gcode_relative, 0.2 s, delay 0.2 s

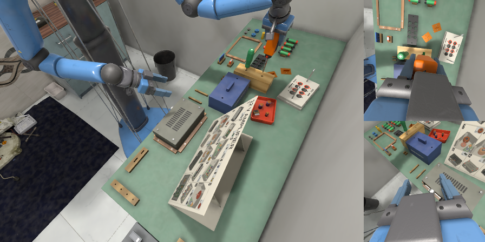R 347 -15 190, 52 63 -57, 77 -63 0, 76. L 630 378 273, 3 38 -93, 100 -6 0, 46. Base. Camera 785 -396 780, -39 39 -83, 80 59 -9

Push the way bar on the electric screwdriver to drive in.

T2 G91 G1 X-6.1 Y-23.4 Z9.5 A-0.5 B-0.2 C-8.4 S36.6
